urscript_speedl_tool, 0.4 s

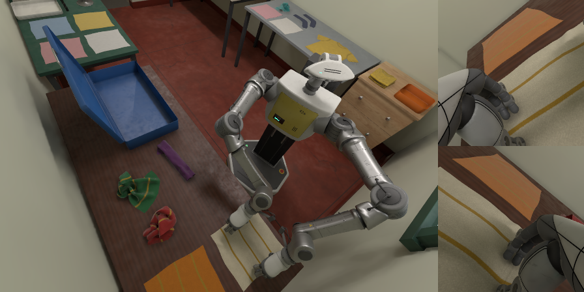R 213 979 176, -1 100 0, -81 -1 -58, 37, tips 14 23 134, 26 76 135, 7 76 135, -11 44 71. L 328 979 20, -1 100 -1, 82 1 58, 35, tips 14 -25 134, 26 -77 135, 7 -76 135, -11 -43 72. Base. Camera 1776, 12 84 53, 99 -14 0

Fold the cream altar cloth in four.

speedl(in_tool([0.000, -0.008, -0.020, 0.00, 0.00, 0.00]), a=5) # right
rq_move(159) # right
set_thumb([0.000, -0.002, 0.000]) # right
set_index([0.000, 0.004, 0.000]) # right
set_middle([0.000, 0.006, 0.000]) # right
set_ring([0.000, 0.000, 0.000]) # right
speedl(in_tool([-0.002, 0.002, -0.021, 0.00, 0.00, 0.00]), a=5) # left
rq_move(157) # left
set_thumb([0.000, 0.000, 0.000]) # left
set_index([0.000, -0.003, 0.000]) # left
set_middle([0.000, -0.006, 0.000]) # left
set_ring([0.000, 0.000, 0.000]) # left
set_base([0.000, 0.000, 0.000])
